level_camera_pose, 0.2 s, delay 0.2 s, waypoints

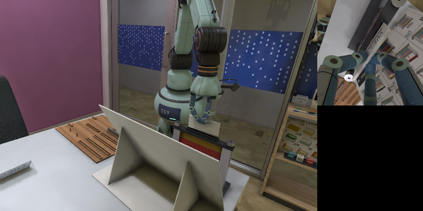R 167 251 582, 6 100 -1, -61 3 -80, 1, tips 0 -12 146, 5 4 146, -6 4 145. Base. Camera 491, 2 34 94, 100 -7 0
R542563395506600499439503420001t500500500i500500500m500500500 B500500500

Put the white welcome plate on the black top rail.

R542564395506600499439503420013t500519489i479486483m521487484 B499500500
